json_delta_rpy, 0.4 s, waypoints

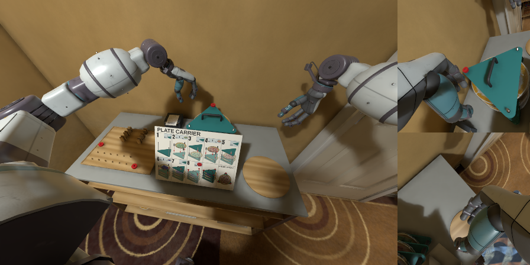R 749 -171 290, -34 63 -70, 30 -63 -71, 44, tips 22 26 153, 30 90 154, 6 90 154. L 673 321 335, 2 0 -100, -84 54 -1, 44, tips 21 -26 153, 30 -90 155, 6 -90 155. Base. Head 22 46. Camera 121 30 707, 65 26 -72, 37 -93 0

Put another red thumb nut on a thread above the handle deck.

{"right": {"position": {"x": -0.2, "y": 0.4, "z": 0.1}, "rotation": {"roll": -0.1, "pitch": 0.0, "yaw": 0.0}, "thumb": {"thumb_x": -0.2, "thumb_y": 0.1, "thumb_z": 0.0}, "index": {"index_x": 0.0, "index_y": -0.1, "index_z": 0.0}, "middle": {"middle_x": 0.0, "middle_y": 0.9, "middle_z": -0.1}}, "left": {"position": {"x": -121.3, "y": 74.8, "z": 26.7}, "rotation": {"roll": -0.3, "pitch": 0.9, "yaw": -5.0}, "thumb": {"thumb_x": -0.1, "thumb_y": -0.1, "thumb_z": 0.0}, "index": {"index_x": 0.0, "index_y": 0.1, "index_z": 0.0}, "middle": {"middle_x": 0.0, "middle_y": 0.1, "middle_z": 0.0}}, "base": {"forward": 0.0, "left": 0.1, "turn_left": 0.0}}
